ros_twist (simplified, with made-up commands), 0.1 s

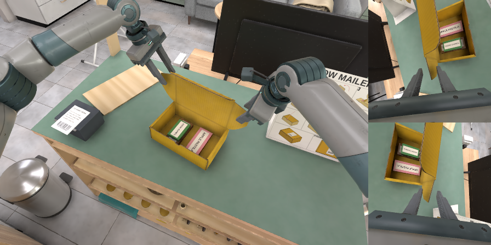R 795 -49 989, 31 29 -91, 95 -7 30, 44. L 818 253 988, 27 -33 -91, -95 7 -31, 44. Base. Camera 320 -72 1490, 55 27 -79, 49 -87 4

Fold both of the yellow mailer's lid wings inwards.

right_twist: {linear: {x: -0.028, y: -0.002, z: -0.006}, angular: {x: 0.05, y: 0.12, z: 0.00}}
right_gripper: {position: 0.044}
left_twist: {linear: {x: -0.028, y: -0.001, z: -0.002}, angular: {x: 0.00, y: 0.10, z: 0.00}}
left_gripper: {position: 0.044}
cmd_vel: {linear: {x: 0.000, y: 0.000}, angular: {z: 0.00}}
